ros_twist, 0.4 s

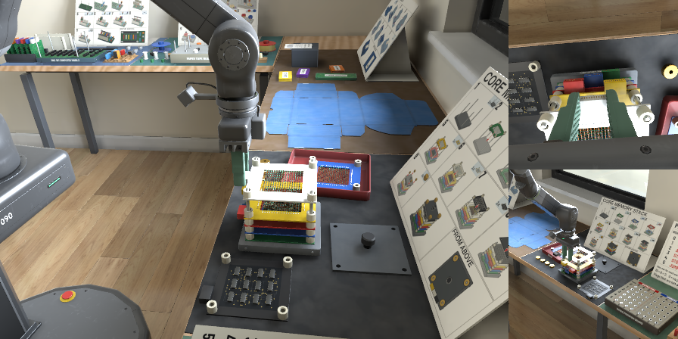R 579 81 865, -1 0 -100, -14 99 0, 27. Base. Camera 789 -516 1241, -26 83 -50, 96 27 -4

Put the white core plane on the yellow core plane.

twist: {linear: {x: -0.003, y: -0.001, z: -0.057}, angular: {x: 0.00, y: 0.01, z: 0.01}}
gripper: {position: 0.038}
cmd_vel: {linear: {x: 0.000, y: 0.000}, angular: {z: 0.000}}
